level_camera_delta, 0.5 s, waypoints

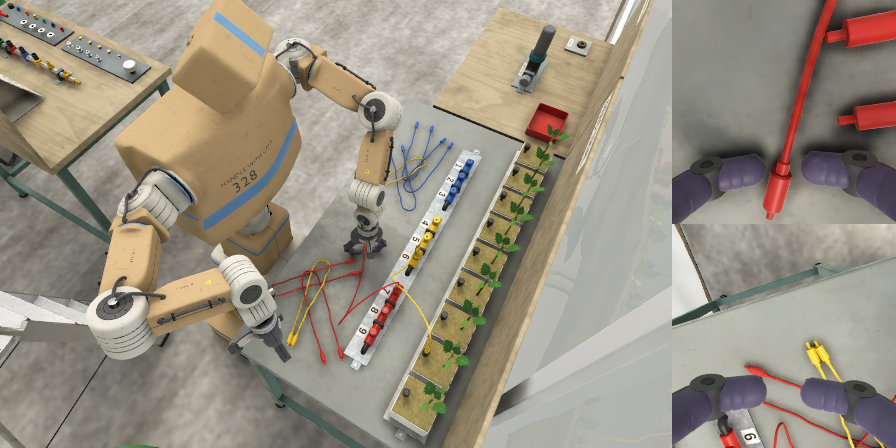R -142 1044 310, 6 100 -4, -62 7 78, 18, tips 0 -18 130, 0 17 130. L 88 1236 653, 0 100 0, -99 0 -14, 18, tips 0 17 130, 0 -17 130. Base. Camera 2083, 0 85 52, 100 0 0

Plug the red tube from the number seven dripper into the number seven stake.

R500500500500500500499t500499500i500500500 L501501501500500500482t500474484i500536475 B500500500
